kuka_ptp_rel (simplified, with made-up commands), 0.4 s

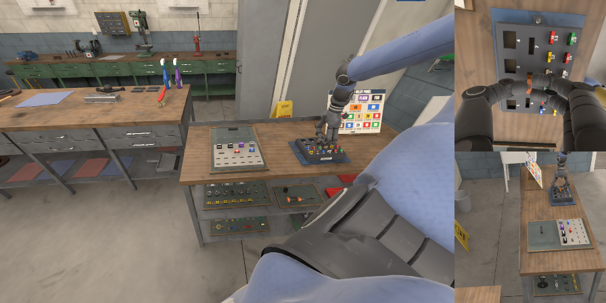R joints 10 122 -48 100 -50 25 -55, 383 -904 77, 0 0 -100, -85 53 0, 2, tips 0 -15 158, 15 10 160, -15 10 160. Torso joints 646. Base. Head -37 40. Camera 120 -61 611, 61 -46 -65, -61 -80 0

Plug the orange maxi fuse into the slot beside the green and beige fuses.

PTP_REL {A1 -0.06, A2 -0.88, A3 -0.49, A4 0.03, A5 0.62, A6 -1.08, A7 0.16}
GRIP(0.0)
